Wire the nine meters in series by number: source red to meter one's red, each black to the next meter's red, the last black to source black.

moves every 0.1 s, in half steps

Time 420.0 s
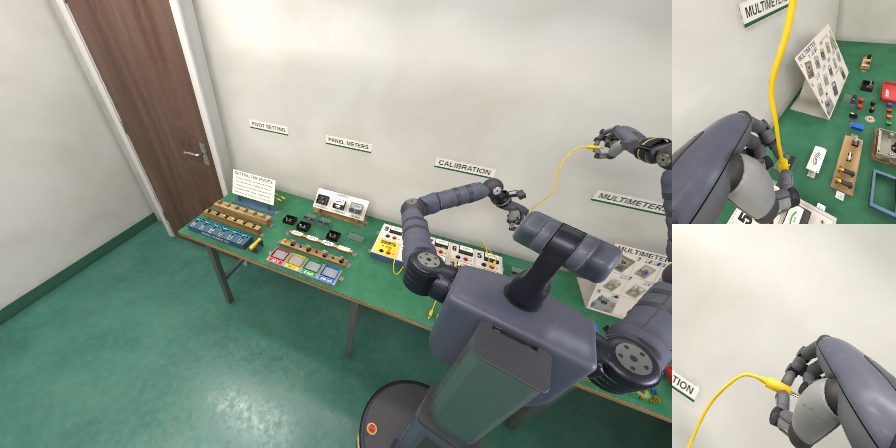C540 R710592460491575565517437576000t519536606i519556607m507545563r490543556l478542551e730634364 L691680461521586454407504464004t518467607i518439608m506457574r490460566l478461560e581662466

Lt500499500i500505500
Lt500499500i500505500
Lt500498498i501504498l500500499
Lt501489493i502511492m500500497r500500498l501499498
Lt502481488i504517487r500500497l501500497
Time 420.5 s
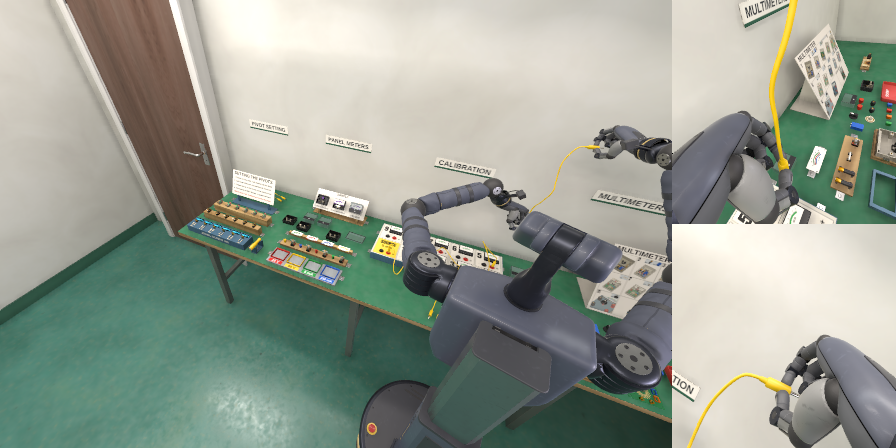C540 R710592460491575565517437576000t519536606i519556607m507545563r490543556l478542551e730634364 L691680461521586454407504464002t517466606i518443608m506457574r490460566l478461560e581662466

Lt503480487i505519486m500500497l501499497
Lt503478487i505521486m500500497r500500497
Li505521485m500500497r500500497l501500497
Lt503478486m500500497l500500498
Lm500500497r500500497l500500498
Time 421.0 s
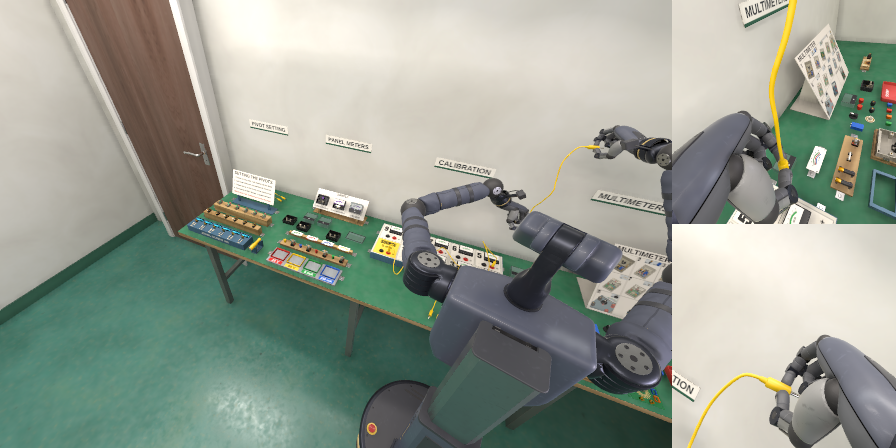C540 R710592460491575565517437576000t519536606i519556607m507545563r490543556l478542551e730634364 L691680461521586454407504464001t517466606i518443609m506457569r490460561l479460555e581662466

Lm500500497l500500498
hold
Lm500500497r500499498l500499498
R499506504 L500504503
R499518513497498500500 L500514511
R498538526493496502500 L498532526m500499499r499499499l500499499
